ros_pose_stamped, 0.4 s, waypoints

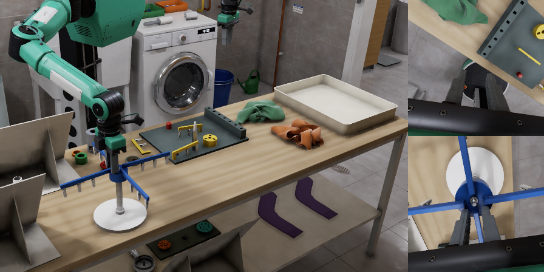R 606 -656 195, 1 1 -100, 91 -41 0, 19. L 547 187 359, 0 0 -100, -1 -100 0, 31. Base. Camera 1459 -1650 1017, -42 77 -48, 87 50 4
right_pose: {position: {x: 0.6057, y: -0.6558, z: 0.1949}, orientation: {x: -0.838, y: -0.545, z: -0.005, w: 0.001}}
right_gripper: {position: 0.0188}
left_pose: {position: {x: 0.5474, y: 0.1871, z: 0.3585}, orientation: {x: 1.000, y: -0.005, z: 0.002, w: 0.001}}
left_gripper: {position: 0.0308}
base: {forward: 0.0000, left: 0.0000, turn_left: 0.000}

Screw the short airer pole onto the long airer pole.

right_pose: {position: {x: 0.6050, y: -0.6333, z: 0.2347}, orientation: {x: -0.819, y: -0.573, z: -0.004, w: -0.001}}
left_pose: {position: {x: 0.5475, y: 0.1870, z: 0.3584}, orientation: {x: 1.000, y: -0.005, z: 0.001, w: 0.001}}
base: {forward: -0.0001, left: -0.0001, turn_left: 0.000}
